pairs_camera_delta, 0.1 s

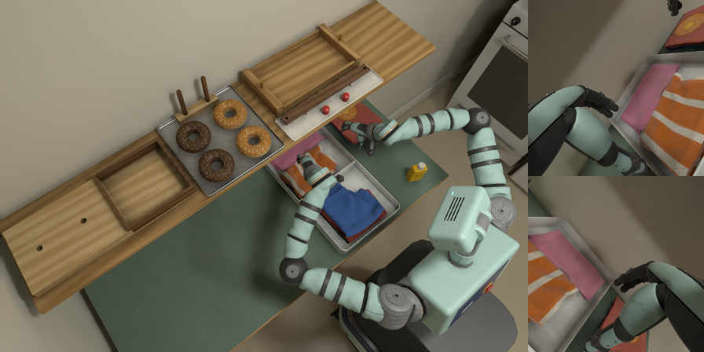R 327 -142 1503, -9 35 93, -68 -71 20, 76, tips 13 -5 104, 18 84 105, 3 84 105. L 149 -18 1442, -5 33 94, 34 89 -29, 70, tips 13 2 104, 18 -81 106, 4 -80 106. Base. Camera 1473, -1 -45 -89

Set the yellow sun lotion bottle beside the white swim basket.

R: position x=+0 y=+1 z=+1 rotation rx=-0.1 ry=+0.1 rz=+0.0 grip=-1 thumb thumb_x=+0 thumb_y=+0 thumb_z=+0 index index_x=+0 index_y=+0 index_z=+0 middle middle_x=+0 middle_y=+0 middle_z=+0 | L: position x=+0 y=+1 z=+1 rotation rx=-0.2 ry=+0.1 rz=+0.0 grip=+1 thumb thumb_x=+0 thumb_y=-1 thumb_z=+0 index index_x=+0 index_y=+0 index_z=+0 middle middle_x=+0 middle_y=+0 middle_z=+0 | base forward=-21 left=+0 turn_left=+0.0
